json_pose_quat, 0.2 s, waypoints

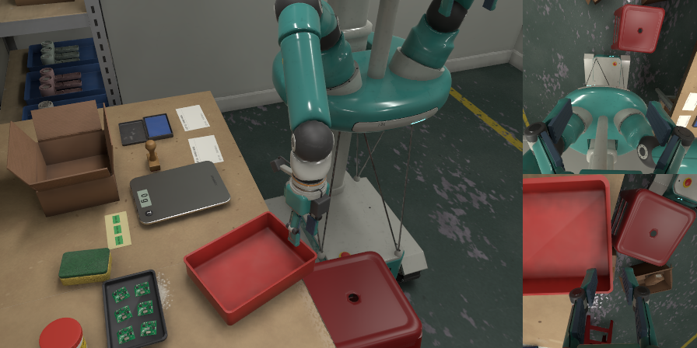R 546 -433 81, 0 0 -100, -33 95 0, 36. L 371 -23 427, 0 0 -100, 0 -100 0, 96. Camera 1125 -725 789, -72 25 -65, 32 95 1
{"right": {"position": [0.546, -0.433, 0.081], "rotation": [0.001, 0.165, -0.986, 0.001], "gripper": 0.036}, "left": {"position": [0.371, -0.023, 0.427], "rotation": [0.000, 1.000, 0.000, 0.000], "gripper": 0.096}}

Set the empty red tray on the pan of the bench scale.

{"right": {"position": [0.546, -0.433, 0.055], "rotation": [-0.001, 0.165, -0.986, -0.002]}}
